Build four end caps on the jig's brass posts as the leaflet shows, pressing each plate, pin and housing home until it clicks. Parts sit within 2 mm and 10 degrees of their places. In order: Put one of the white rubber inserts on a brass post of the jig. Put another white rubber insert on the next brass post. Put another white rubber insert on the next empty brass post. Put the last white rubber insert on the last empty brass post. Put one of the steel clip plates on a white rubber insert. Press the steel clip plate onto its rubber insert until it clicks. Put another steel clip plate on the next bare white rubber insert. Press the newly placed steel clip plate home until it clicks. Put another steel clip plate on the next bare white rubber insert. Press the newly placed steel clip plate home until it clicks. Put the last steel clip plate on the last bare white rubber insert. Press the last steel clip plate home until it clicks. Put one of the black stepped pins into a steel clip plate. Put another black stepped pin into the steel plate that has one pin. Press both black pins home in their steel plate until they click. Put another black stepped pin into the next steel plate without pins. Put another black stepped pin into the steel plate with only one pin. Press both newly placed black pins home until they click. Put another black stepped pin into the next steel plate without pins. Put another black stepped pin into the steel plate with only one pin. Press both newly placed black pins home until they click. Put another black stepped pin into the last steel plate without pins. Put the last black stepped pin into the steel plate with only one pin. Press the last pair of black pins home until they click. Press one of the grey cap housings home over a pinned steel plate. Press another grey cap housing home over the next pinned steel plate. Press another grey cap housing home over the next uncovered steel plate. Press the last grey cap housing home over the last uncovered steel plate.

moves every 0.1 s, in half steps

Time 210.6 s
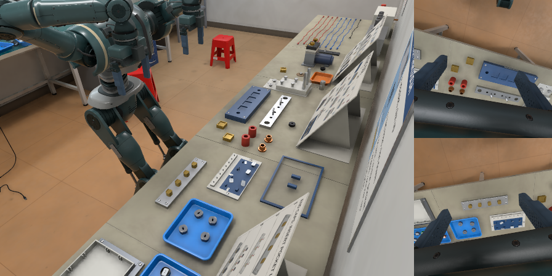C537 R442601450500600499544501590110e367549445 L481603532500600499544501590110e504560604

hold
B502498500
B506493502
B511487503
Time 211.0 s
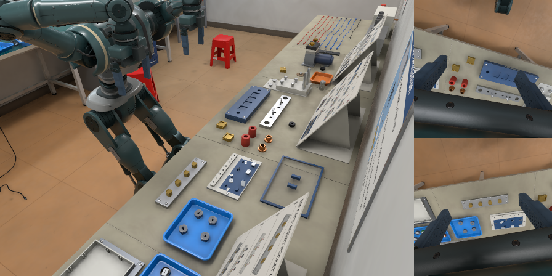C537 R443601448500600499543501590110e368549443 L482603531500600499543501590110e504560603

B516481504
B521475506
B525471507
B528468507
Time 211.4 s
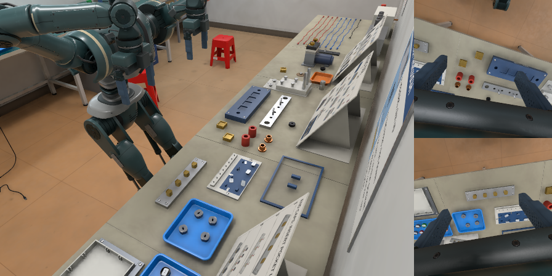C537 R449601434500600499542501591110e374549429 L486603517500600499542501591110e507560591

B529467508
B528467508
B527468508
B525471507
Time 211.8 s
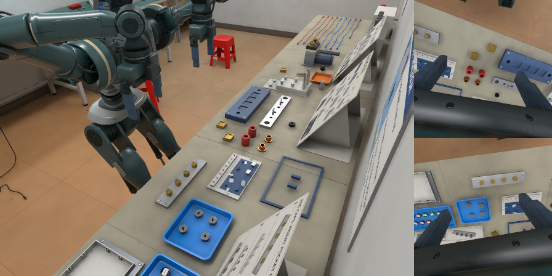C537 R458601417500600499540501592110e382549410 L492603501500600499539501592110e511560575

B522474506
B518479505
B514484504
B508491502
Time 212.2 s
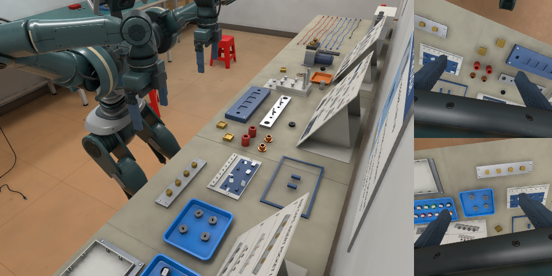C537 R463601406500600500538501592110e388549398 L496603491500600500538501592110e515560565

hold
hold
hold
hold
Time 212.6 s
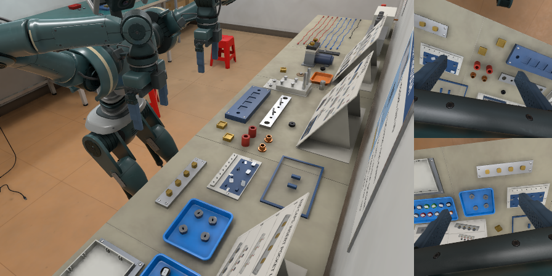C537 R463601407500600499538501592110e388549397 L496603492500600499538501592110e515560564

hold
hold
hold
hold
R500504503504502498500
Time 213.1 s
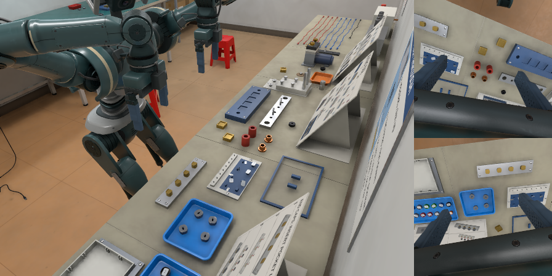C537 R463601406500600500539500592110e388549397 L496603491500600499538501592110e515560564

R500508506510506498500
R499512507517508499500
R499518510523512498500
R500520516527516496500e486528486
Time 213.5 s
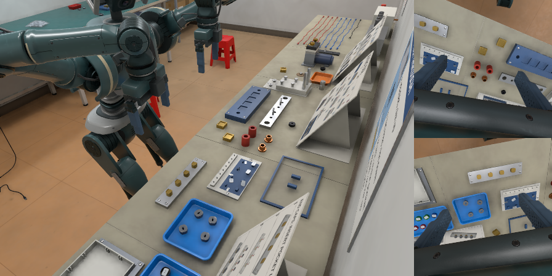C537 R463604409502599514546487588110e387554394 L496603491500600499538501592110e515560564

R502522520532518496500e485534484
R503522524541520495500e483544480
R506522526546524495500e484552479
R511522530551528496500e483560477
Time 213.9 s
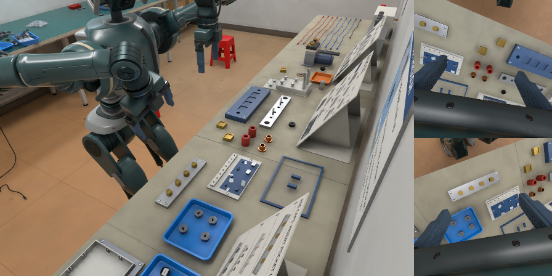C537 R464609414511590543558459570110e383563390 L496603491500600499538501592110e515560564

R514518533557530498500e483570477
R515512531561532502500e483576480
R519510527566532503500e482580484
R523508522566532503500e483586489
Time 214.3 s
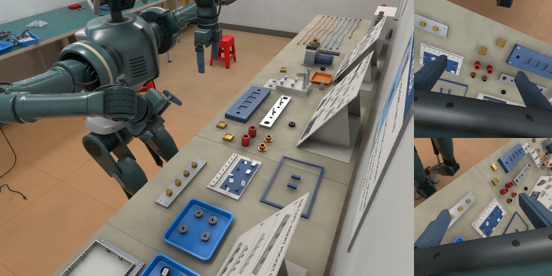C537 R468612420526561575571435528110e379579386 L496603491500600499538501592110e515560564

R528510516566532506500e489596491
R530516507562530508500e493602496
R533532502553524508500e502606501 Le500504497
R534546503539514507500e517602504
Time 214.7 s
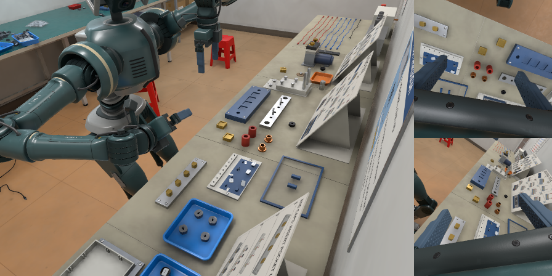C537 R475618422540526588576437485110e378601385 L496603491500600499538501592110e515560564

R538554511523504504500e535590506
R537564518509498502500e543570505
R541566526496492502500e554558504
R543564536489486501500e564550505
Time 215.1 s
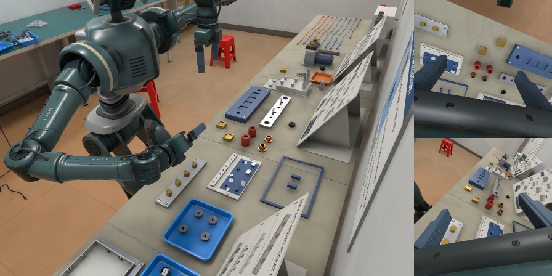C537 R483632427536523590578439485110e387618386 L496603491500600499538501592110e515560564

R543562545486482501500e571540505
R545558552483480501500e577530505
R546554557477478502500e584518506
R545550559473478501500e587508508
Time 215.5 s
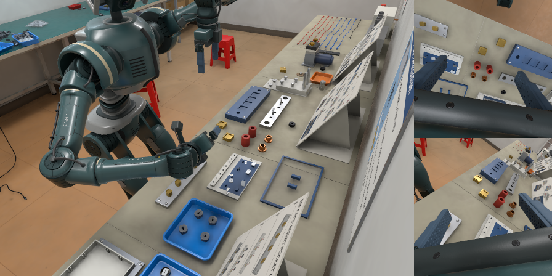C537 R493645439520537591579439507110e405625387 L496603491500600499538501592110e515560564

R544546556472476500500e590498511
R541544553467474498500e589488512
R539540546463476497500e588476514
R537536537460476498500e584468516
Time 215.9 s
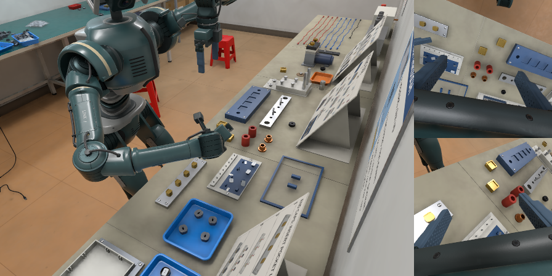C537 R503654450504559581575444537110e425623390 L496603491500600499538501592110e515560564

R535532527457478498500e580460518
R535526517457478495500e575452519
R535520506455480494500e570450523
R534516494455482494500e557450522
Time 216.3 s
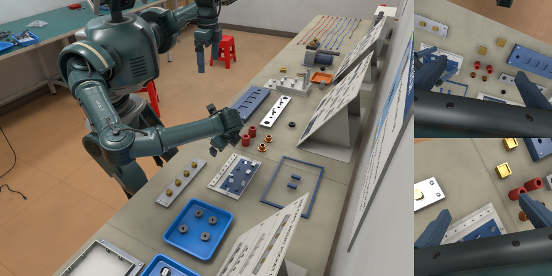C537 R510659452494582557565460565110e442613395 L496603491500600499538501592110e515560564

R534510487457484492500e552446523
R534504482458486491500e546448523
R533498476460490492500e540448524
R530494473462492492500e532452522
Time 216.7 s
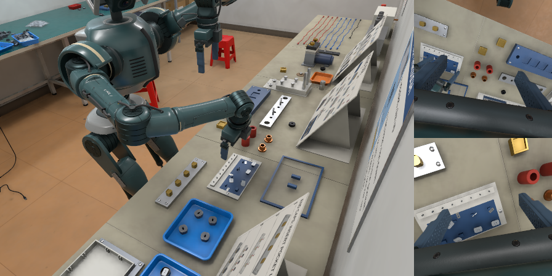C537 R518660448495596528556480580110e452602400 L496603491500600499538501592110e515560564

R527490471467492493500e529454522
R526488472471494494500e524460521
R523488475474494494500e517470517
R518488479478496495500e514476514
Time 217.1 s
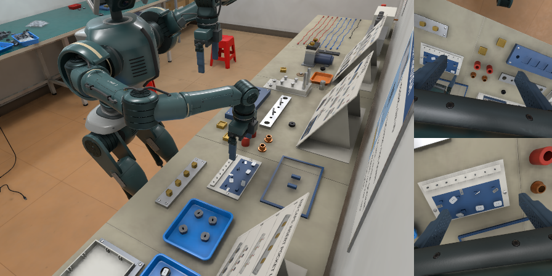C537 R523657442498600507551495586110e457593404 L496603491500600499538501592110e515560564

R511490483484498497500e509482511
R509492489490498497500e503484505
R505496494
hold
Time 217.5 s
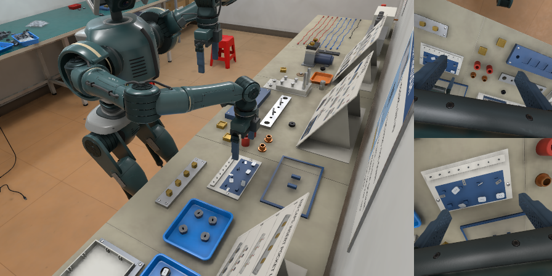C537 R525656440500600500550500587110e459590406 L496603491500600499538501592110e515560564

hold
R500494500 L508498522
R502492501500500500460 L515498547
R515510507498502499460 L524498570
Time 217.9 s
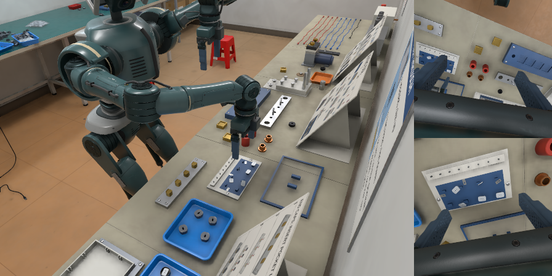C537 R525655440500600500550500586106e459590406 L499603498500600499538501592110e515561569

R529536512498502499460 L530500588e495516590
R543562518499504502460 L535500598e487520599
R548574520499506502460 L533500594e482524592
R537568515500504500460 L526502574
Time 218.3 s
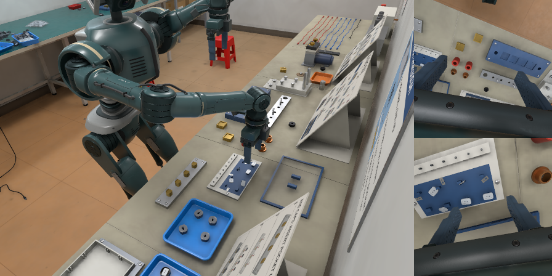C537 R534668443499600499553501585070e466597415 L506603518500600499538501592110e513566590

R522552508500502500460 L517502551
R510534503498500499462 L508502525
R503518503
R500506500 L500500500
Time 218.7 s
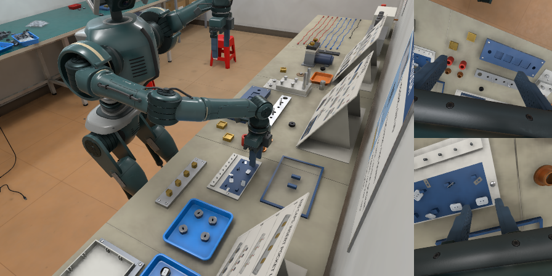C537 R536675444499600499553501585034e469601419 L508604523500600499538501592110e511568596

hold
R500500500
hold
hold
R500510500
